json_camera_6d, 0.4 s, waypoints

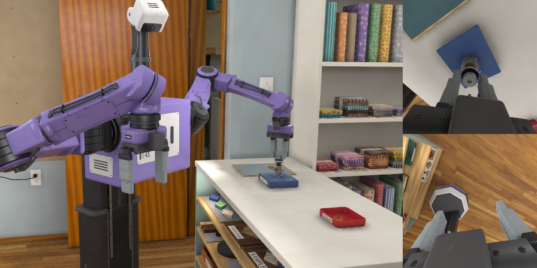R -124 106 985, -1 99 17, -61 13 -79, 94. L 311 85 1797, -2 99 17, 86 10 -50, 34. Base. Camera 506, 1 -99 -17
{"right": {"position": [-0.124, 0.106, 0.985], "rotation": [0.796, 0.114, -0.595, -0.606, 0.129, -0.785], "gripper": 0.094}, "left": {"position": [0.311, 0.085, 1.797], "rotation": [0.508, -0.138, 0.850, 0.861, 0.103, -0.498], "gripper": 0.034}, "base": [0.000, 0.000, 0.000]}

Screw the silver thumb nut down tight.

{"right": {"position": [-0.124, 0.106, 0.985], "rotation": [0.796, 0.114, -0.595, -0.606, 0.130, -0.785], "gripper": 0.094}, "left": {"position": [0.312, 0.085, 1.797], "rotation": [-0.128, -0.166, 0.978, 0.992, -0.009, 0.128], "gripper": 0.018}, "base": [0.000, 0.000, 0.000]}
